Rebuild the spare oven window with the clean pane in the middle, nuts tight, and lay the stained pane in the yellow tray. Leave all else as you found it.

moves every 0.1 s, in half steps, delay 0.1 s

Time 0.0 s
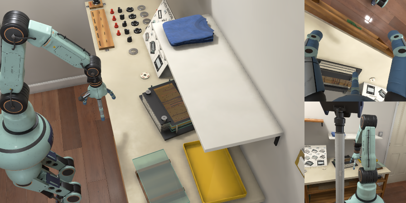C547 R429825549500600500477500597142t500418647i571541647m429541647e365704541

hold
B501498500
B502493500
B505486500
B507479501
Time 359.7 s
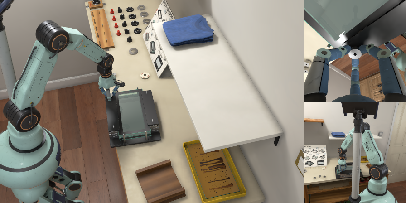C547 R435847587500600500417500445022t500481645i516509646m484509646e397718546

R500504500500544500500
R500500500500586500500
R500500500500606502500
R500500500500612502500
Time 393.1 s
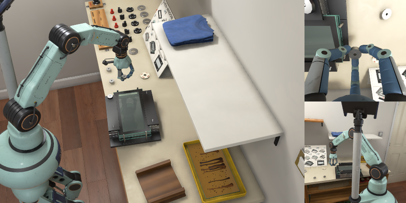C547 R455839611500600501527499596022t500481646i516509646m483509646e404731558

R561496391498414500500
R559494392498414499500
R559494392498412499500
R559496392498412499500
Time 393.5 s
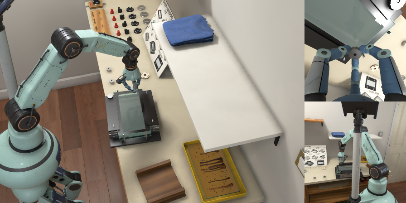C547 R468838588500600501463499593022t500481646i516509646m483509646e409727547

R561496391500412498500
R560494394500414498500
R559494392498414499500
R555496399498420499500
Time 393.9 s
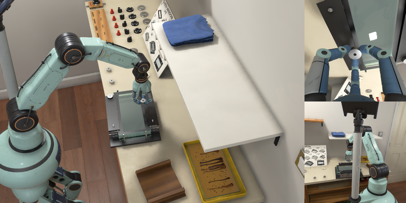C547 R481837564500600501414499550022t500481646i516509646m483509646e414727536

R547498416498432500500
R536496437498448500500
R523498459500466498500
R511500479500482498500
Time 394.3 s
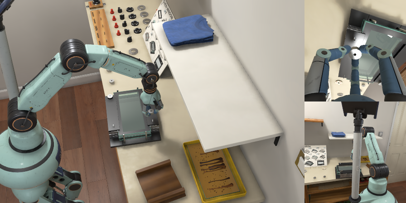C547 R491836547499600500400499507022t500481646i516509646m483509646e419729528

R504500493
hold
hold
R500516502
R500532502
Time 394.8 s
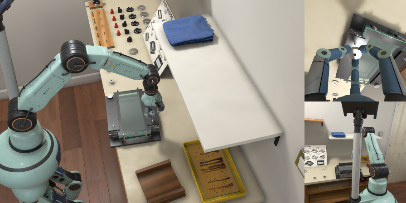C547 R491836546500600500400500502022t500481646i516509646m483509646e419729527

R500538502
R500532500
R500524500
R500518500
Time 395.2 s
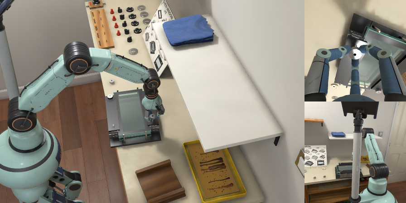C547 R492844546500600500400500502022t500481646i516509646m483509646e422732528

R500512500
R500508500
R500504500
hold
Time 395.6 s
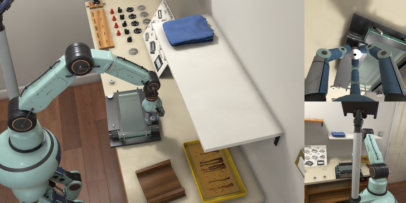C547 R492847546500600500400500502022t500481646i516509646m483509646e423733528

hold
R500502500
R500506500
R500508500
R500506500500506500500i476485484
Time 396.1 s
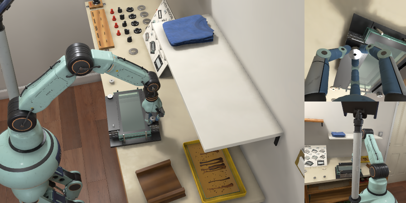C547 R492847546500600500400500502022t500481645i516509646m483509646e423734528

R500502500500544500500
R500500500500586500500
R500500500500606500500
R500500500500610500500
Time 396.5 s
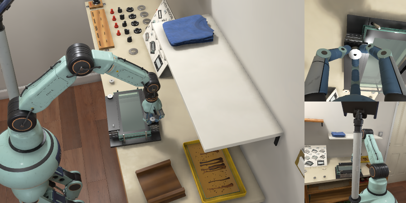C547 R491848546500600500406500534022t500481645i517508646m484510646e424734529

R500500500500610500500
R500500500500610500500
R500500498500610500500
R500498498500610500500
